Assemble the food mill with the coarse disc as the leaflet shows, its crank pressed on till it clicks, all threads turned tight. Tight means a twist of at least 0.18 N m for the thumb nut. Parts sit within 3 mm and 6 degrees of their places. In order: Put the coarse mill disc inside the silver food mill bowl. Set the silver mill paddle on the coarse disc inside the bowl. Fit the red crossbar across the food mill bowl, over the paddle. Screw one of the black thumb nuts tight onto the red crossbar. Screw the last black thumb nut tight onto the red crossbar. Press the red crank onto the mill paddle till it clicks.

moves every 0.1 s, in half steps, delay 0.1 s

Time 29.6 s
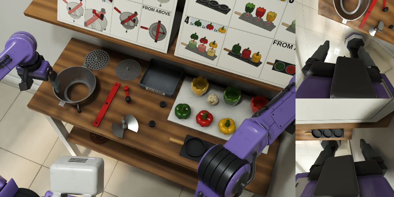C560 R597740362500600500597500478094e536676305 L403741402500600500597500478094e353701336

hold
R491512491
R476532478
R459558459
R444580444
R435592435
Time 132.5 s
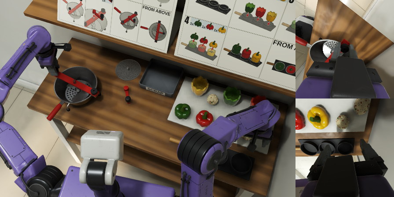C560 R585792369500600500597500478094e527697324 L392788451500600500505500600027e364734372

L500466500
hold
hold
hold
hold
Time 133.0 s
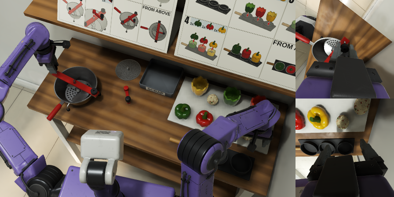C560 R585792369500600500597500478094e527697324 L392783450500600499505501600027e365732372

hold
L500502498
L500506498
L498510498
L498512500
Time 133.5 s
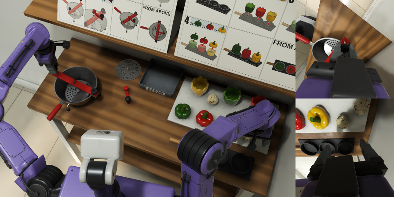C560 R585792369500600500597500478094e527697324 L392784450500600499505501600027e364732372

L500514500
L500512500
L500512500
L500512500
L500514500
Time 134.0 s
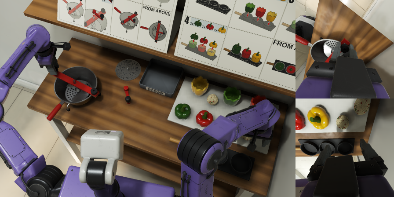C560 R585792369500600500597500478094e527697324 L392787450500600499505501600027e364733372

L500514500
L500514500e494510500
L500514498e494510500
L500514498500500500500e494510500
hold
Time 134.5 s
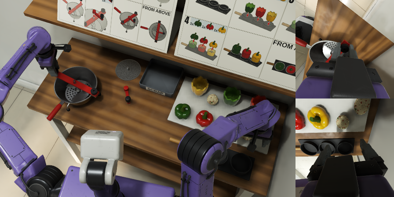C560 R585792369500600500597500478094e527697324 L392789450500600499505501600027e363734372

L502504500
hold
hold
L500504500500548500500
L500502500500596500500e490520503
L500502500500636500500
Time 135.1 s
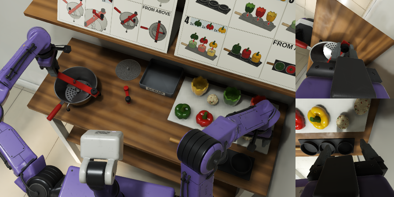C560 R585792369500600500597500478094e527697324 L392789450500600500525500597027e363736372

L500502500500648500500
L500502500500652500500e490530507
L500502500500652500500
L500502500500652500500
L500502500500652500500e492528507
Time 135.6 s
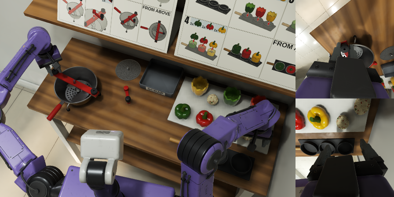C560 R585793369500600500597500478094e527697324 L392789450500600500594500534027e361740373

L500502500500652500500
L500502500500650500500
L500502500500650500500e496524506
L500502500500650500500
L500502500500650500500
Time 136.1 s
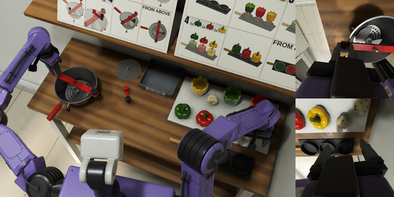C560 R585793369500600500597500478094e527697324 L392789450500600500566500425027e360746374

L500502500500650500500e498522506
L500502500500650500500
L500502500500652500500
L498502500500652500500e498526506
L498502500500652500500
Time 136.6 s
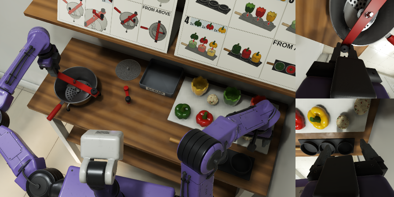C560 R585792369500600500597500478094e527697324 L392789450500600500464500407027e359750375

L498502500500650500500
L500502500500650500500
L500502500500650500500
L500502500500650500500e502520506
L500502500500650500500
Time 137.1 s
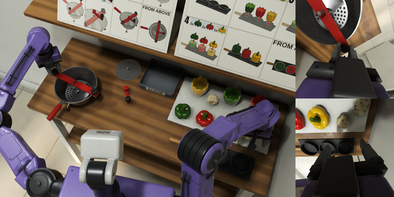C560 R585792369500600500597500478094e527697324 L392789450500600500401500488027e359754375

L500502500500650500500
L500502500500652500500e502522506
L500502500500644500500
L500502500500604500500
hold
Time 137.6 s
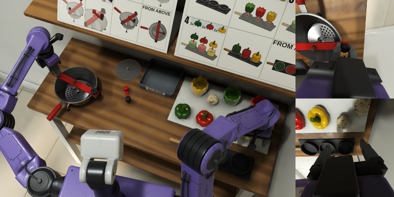C560 R585792369500600500597500478094e527697324 L392789450500600500433500574027e360758376

hold
hold
hold
L500502500500500500511
L500502502500492500500
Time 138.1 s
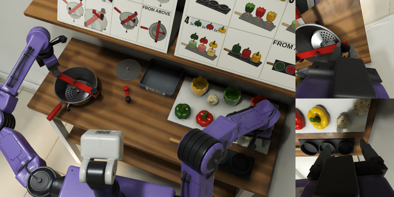C560 R585792369500600500597500478094e527697324 L392789450500600500445500584033e360759377

L500502502500454500500
L500500500500408500500e498492496
L500498500500374500500
L500498500500360500500
L500498500500358500500
